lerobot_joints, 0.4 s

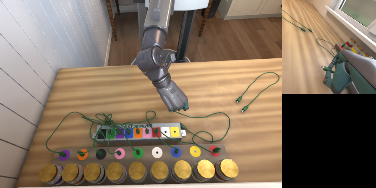R joints 5 81 144 35 -67 -60, 705 57 34, -11 7 -99, 67 74 -2, 0, tips 17 36 105, 19 57 103, 7 33 70, -8 28 64, -17 31 56. Torso joints 609. Base. Camera 1026 -17 582, -55 -11 -83, -12 99 -5
{"j1.pos": 4.7, "j2.pos": 81.2, "j3.pos": 143.6, "j4.pos": 35.1, "j5.pos": -66.9, "j6.pos": -59.9, "grip.pos": 0, "thumb_x.pos": 17.1, "thumb_y.pos": 36.0, "thumb_z.pos": 105.2, "index_x.pos": 19.1, "index_y.pos": 56.8, "index_z.pos": 103.4, "middle_x.pos": 6.9, "middle_y.pos": 32.6, "middle_z.pos": 69.8, "ring_x.pos": -7.6, "ring_y.pos": 28.3, "ring_z.pos": 64.0, "little_x.pos": -16.6, "little_y.pos": 31.2, "little_z.pos": 56.1, "t1.pos": 608.7, "forward.pos": 0.0, "left.pos": 0.0, "turn_left.pos": 0.0}

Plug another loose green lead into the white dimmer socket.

{"j1.pos": 1.4, "j2.pos": 83.5, "j3.pos": 126.4, "j4.pos": 22.6, "j5.pos": -54.4, "j6.pos": -56.4, "grip.pos": 0, "thumb_x.pos": 19.1, "thumb_y.pos": 48.5, "thumb_z.pos": 96.6, "index_x.pos": 22.0, "index_y.pos": 44.4, "index_z.pos": 95.4, "middle_x.pos": 6.9, "middle_y.pos": 32.7, "middle_z.pos": 69.4, "ring_x.pos": -8.6, "ring_y.pos": 29.3, "ring_z.pos": 63.1, "little_x.pos": -16.2, "little_y.pos": 30.8, "little_z.pos": 57.1, "t1.pos": 608.7, "forward.pos": 0.0, "left.pos": -0.2, "turn_left.pos": 0.0}
